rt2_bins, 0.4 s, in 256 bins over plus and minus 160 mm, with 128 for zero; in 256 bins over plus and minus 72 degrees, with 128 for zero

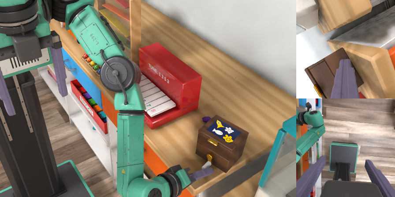R 416 6 409, 0 0 -100, 0 -100 0, 80. L 497 385 23, -4 94 -34, -36 -33 -87, 0. Camera 874 -74 766, -64 43 -64, 55 83 1

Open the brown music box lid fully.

0 128 128 128 128 128 128 0 128 114 135 126 112 136 204
